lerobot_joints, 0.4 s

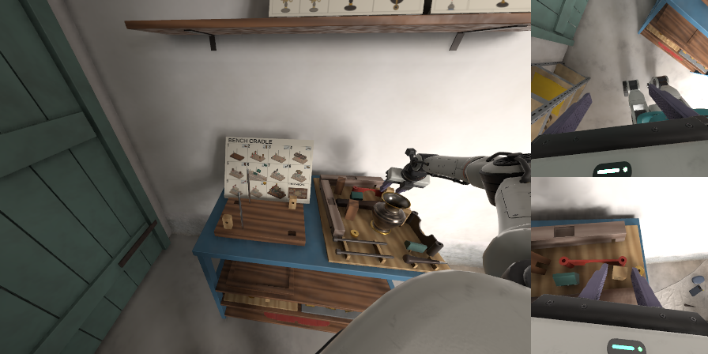R joints 80 82 -119 41 -63 33 6, 361 -871 83, 33 -41 -85, -79 -61 -1, 53. L joints 121 60 -86 129 -59 103 -107, 300 229 348, 0 0 -100, 0 -100 0, 128. Torso joints 355. Base. Head -33 35. Camera 144 -48 601, 68 -45 -58, -54 -84 0
{"right_j1.pos": 80.4, "right_j2.pos": 82.5, "right_j3.pos": -118.8, "right_j4.pos": 40.7, "right_j5.pos": -63.1, "right_j6.pos": 33.4, "right_j7.pos": 6.4, "right_grip.pos": 41, "left_j1.pos": 120.6, "left_j2.pos": 60.4, "left_j3.pos": -86.2, "left_j4.pos": 128.6, "left_j5.pos": -58.6, "left_j6.pos": 103.3, "left_j7.pos": -107.3, "left_grip.pos": 100, "t1.pos": 354.6, "forward.pos": 0.0, "left.pos": 0.0, "turn_left.pos": 0.0, "pan.pos": -33.0, "tilt.pos": 35.2}

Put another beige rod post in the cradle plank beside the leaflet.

{"right_j1.pos": 77.4, "right_j2.pos": 80.7, "right_j3.pos": -118.8, "right_j4.pos": 38.3, "right_j5.pos": -59.0, "right_j6.pos": 32.4, "right_j7.pos": 4.6, "right_grip.pos": 41, "left_j1.pos": 120.5, "left_j2.pos": 60.3, "left_j3.pos": -86.3, "left_j4.pos": 128.6, "left_j5.pos": -58.6, "left_j6.pos": 103.4, "left_j7.pos": -107.3, "left_grip.pos": 100, "t1.pos": 354.6, "forward.pos": 0.0, "left.pos": 0.0, "turn_left.pos": 0.0, "pan.pos": -33.0, "tilt.pos": 35.2}
